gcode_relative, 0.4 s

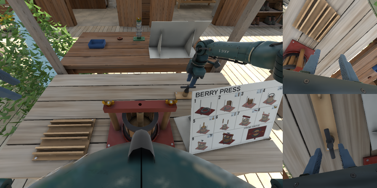R 602 -281 121, 0 0 -100, -100 -2 0, 40. L 344 371 336, 29 -4 -96, 84 48 24, 46. Base. Head 0 49. Camera 108 0 580, 66 0 -75, 0 -100 0

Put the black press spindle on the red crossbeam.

T2 G91 G1 X-5.3 Y73.5 Z6.8 A-1.6 B-1.8 C9.4 S45.7
